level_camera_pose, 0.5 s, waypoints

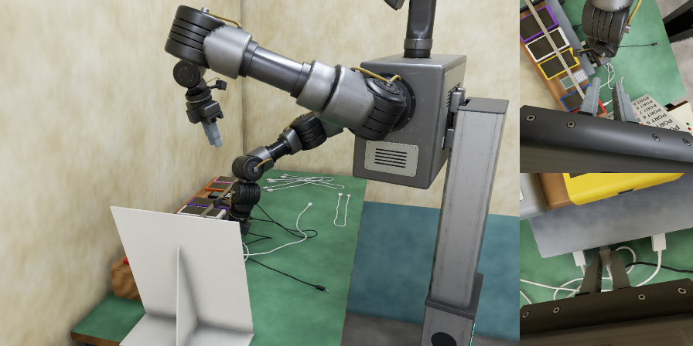R -106 691 1244, -29 96 7, 27 1 96, 15. L -126 310 1167, 26 95 18, 57 0 -82, 20. Base. Camera 732, 0 33 94, 100 0 0
R474673561471596507527501596015 L469578542526595518557500418020 B500500500

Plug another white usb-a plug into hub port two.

R470673562471595508527500596000
